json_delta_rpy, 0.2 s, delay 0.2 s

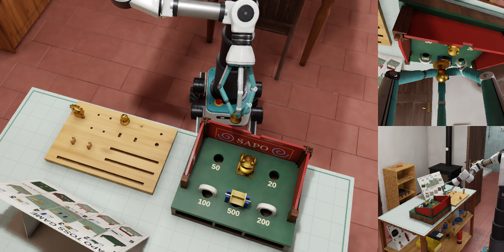R 583 -38 261, 69 2 -72, 35 87 36, 18, tips 0 -13 197, 13 9 198, -14 10 199. Base. Camera 1247 -155 1241, -53 -2 -85, -7 100 2

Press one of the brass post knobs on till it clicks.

{"arm": {"position": {"x": 10.8, "y": 46.4, "z": -2.6}, "rotation": {"roll": 0.5, "pitch": 0.0, "yaw": -0.1}, "grip": 0.32, "thumb": {"thumb_x": 0.0, "thumb_y": -0.9, "thumb_z": 1.0}}}
